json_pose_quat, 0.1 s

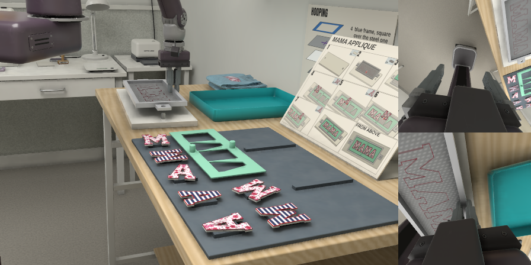R 529 -282 66, 0 0 -100, 55 -83 0, 11. L 348 41 328, 0 0 -100, 0 -100 0, 94. Base. Camera -786 -782 386, 91 28 -32, 31 -95 3
{"right": {"position": [0.529, -0.282, 0.066], "rotation": [0.001, 0.957, 0.289, -0.003], "gripper": 0.011}, "left": {"position": [0.348, 0.041, 0.328], "rotation": [0.001, -1.000, 0.000, 0.001], "gripper": 0.094}, "base": [0.000, 0.000, 0.000]}

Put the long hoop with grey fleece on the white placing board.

{"right": {"position": [0.529, -0.283, 0.066], "rotation": [-0.002, 0.957, 0.289, -0.003], "gripper": 0.000}, "left": {"rotation": [0.001, -1.000, 0.000, 0.000]}}
